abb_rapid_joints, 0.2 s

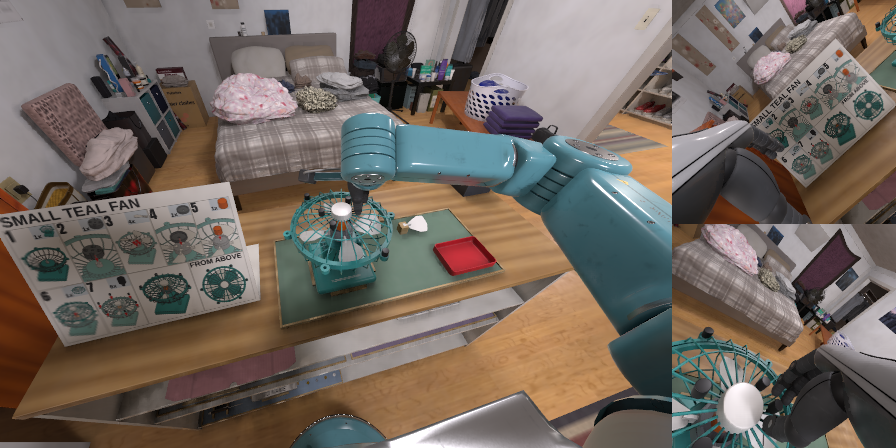R joints 93 35 -79 119 48 -111 99, 512 -164 228, 7 -4 -100, 89 -45 8, 23, tips 15 26 124, 24 64 125, 6 64 125. L joints -6 64 69 138 89 -111 24, 300 427 317, 0 0 -100, -100 0 0, 96, tips 15 12 123, 21 -106 124, 4 -106 125. Torso joints 273. Base. Head -14 46. Camera 160 -20 549, 68 -17 -72, -25 -97 0
T_ROB_R: MoveAbsJ [92.9,35.1,-78.8,118.8,47.6,-110.6,98.9], vmax, fine, tool0;
T_ROB_R: g_MoveTo 22.9;
T_ROB_R: Set_thumb [14.9,26.4,124.2];
T_ROB_R: Set_index [24.3,64.1,125.1];
T_ROB_R: Set_middle [6.0,64.4,125.4];
T_ROB_L: MoveAbsJ [-5.8,63.6,68.7,137.7,89.3,-111.2,24.4], vmax, fine, tool0;
T_ROB_L: g_MoveTo 96.0;
T_ROB_L: Set_thumb [15.1,12.0,123.1];
T_ROB_L: Set_index [21.2,-105.6,124.2];
T_ROB_L: Set_middle [4.1,-106.2,125.3];
Set_torso [273.3];
Set_base [0.0,0.0,0.0];
Set_head [-14.3,45.8];

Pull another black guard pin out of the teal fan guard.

T_ROB_R: MoveAbsJ [97.6,34.7,-81.0,117.5,51.5,-109.7,100.0], vmax, fine, tool0;
T_ROB_R: g_MoveTo 21.1;
T_ROB_R: Set_thumb [15.2,27.6,124.7];
T_ROB_R: Set_index [24.3,63.6,125.1];
T_ROB_R: Set_middle [6.0,65.4,125.3];
T_ROB_L: MoveAbsJ [-6.0,63.4,68.5,137.8,88.9,-111.0,24.2], vmax, fine, tool0;
Set_torso [275.0];
Set_base [0.1,0.0,0.0];
